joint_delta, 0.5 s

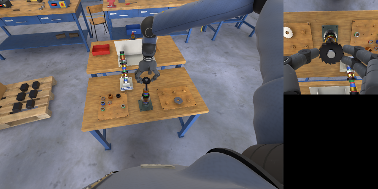R joints 104 35 -116 111 -68 3 80, 711 -161 315, 2 2 -100, 11 99 2, 54, tips 0 -39 169, 15 37 169, -15 37 169. Torso joints 891. Base. Head -11 52. Camera 132 -20 929, 60 -11 -80, -18 -98 0

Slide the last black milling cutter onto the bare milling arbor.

R455492480479534458486485t500509497i500493498m500493498 B500500500
